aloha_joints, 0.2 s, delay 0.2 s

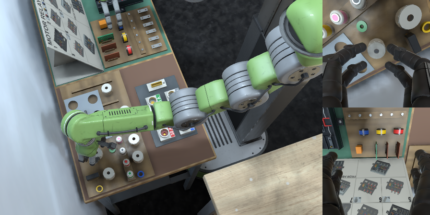R joints 22 -34 90 60 113 156 1, 415 -330 208, 0 0 -100, 0 100 0, 126, tips 18 -74 147, 18 74 147, -18 74 147, -18 -74 147. L joints -9 31 14 53 138 122 22, 613 115 77, -1 0 -100, 57 82 0, 33, tips 18 25 147, 18 -24 147, -18 -25 146, -18 25 146. Torso joints 775. Base. Camera 513 488 1261, -13 -35 -93, -94 33 1
[-0.154, 0.541, 0.248, 0.918, 2.411, 2.123, 0.382, 0.26, 0.018, 0.025, 0.147, 0.018, -0.024, 0.147, -0.018, -0.025, 0.146, -0.018, 0.025, 0.146, 0.378, -0.587, 1.567, 1.051, 1.964, 2.731, 0.016, 1.00, 0.018, -0.074, 0.147, 0.018, 0.074, 0.147, -0.018, 0.074, 0.147, -0.018, -0.074, 0.147, 0.775, 0.000, 0.000, 0.000]

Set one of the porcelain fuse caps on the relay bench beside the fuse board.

[-0.153, 0.544, 0.230, 0.916, 2.431, 2.088, 0.400, 0.26, 0.018, 0.024, 0.147, 0.018, -0.025, 0.147, -0.018, -0.025, 0.146, -0.018, 0.025, 0.146, 0.377, -0.584, 1.566, 1.048, 1.963, 2.731, 0.016, 1.00, 0.018, -0.074, 0.147, 0.018, 0.074, 0.147, -0.018, 0.074, 0.147, -0.018, -0.074, 0.147, 0.775, 0.000, 0.000, 0.000]
